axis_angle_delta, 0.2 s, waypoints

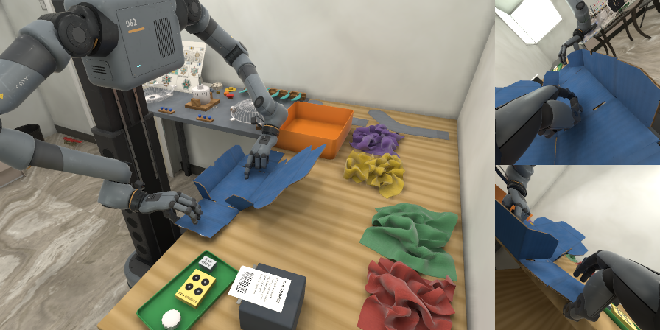R 344 -214 28, 58 22 -79, 73 29 61, 53, tips 17 11 124, 27 81 125, 6 81 125, -16 82 121. L 395 122 1, 0 -16 -99, -4 99 -16, 0, tips 35 -77 95, 30 -110 121, 6 -40 65, -13 -38 59. Base. Camera 828 -689 639, -42 72 -55, 88 48 -4

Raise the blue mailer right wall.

right position: -0.1 2.2 6.0; rotation: -0.01 0.00 1.00 12.4; gripper: 5.2; thumb: 0.0 0.1 0.0; index: 0.0 0.0 0.0; ring: 0.0 0.0 0.0
left position: -0.1 0.5 -1.0; rotation: 1.00 0.08 0.02 2.3; thumb: 0.0 0.0 0.0; index: -0.2 1.6 0.4; middle: 0.0 0.0 0.1; ring: 0.0 0.0 0.1
base: 0.0 0.0 0.0
